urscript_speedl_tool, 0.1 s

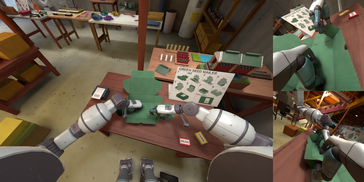R 149 684 260, -31 95 1, -90 -30 32, 24, tips 24 27 133, 25 89 135, 9 55 93. L -1 747 331, 1 100 1, -91 1 -42, 8, tips 25 -38 130, 26 -80 131, 9 -54 88. Base. Head 0 54. Camera 744, 0 81 59, 100 0 0

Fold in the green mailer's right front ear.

speedl(in_tool([0.017, 0.109, 0.034, 0.32, -0.09, -0.01]), a=5) # right
rq_move(204) # right
set_thumb([0.000, 0.000, 0.000]) # right
set_index([0.000, 0.000, 0.000]) # right
set_middle([0.000, 0.000, 0.000]) # right
speedl(in_tool([0.000, 0.000, 0.000, 0.00, 0.00, 0.00]), a=5) # left
rq_move(224) # left
set_thumb([0.000, 0.000, 0.000]) # left
set_index([0.000, 0.000, 0.000]) # left
set_middle([0.000, 0.000, 0.000]) # left
set_base([0.000, 0.000, 0.00])
set_head([0.00, 0.00])
